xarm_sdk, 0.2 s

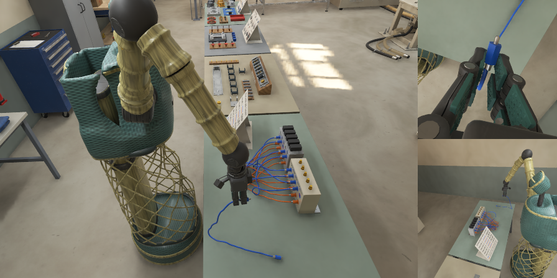R 441 -602 330, 8 -1 -100, 0 -100 1, 15. Base. Camera 306 -1196 1141, 4 76 -65, 99 -10 -5
arm.set_servo_cartesian([441.1, -602.1, 330.1, 179.4, -4.5, -0.1])
arm.set_gripper_position(111)
base.move(0.0, 0.0, 0.0)

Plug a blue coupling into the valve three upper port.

arm.set_servo_cartesian([442.8, -550.8, 341.8, 179.5, -4.0, -1.3])
arm.set_gripper_position(3)
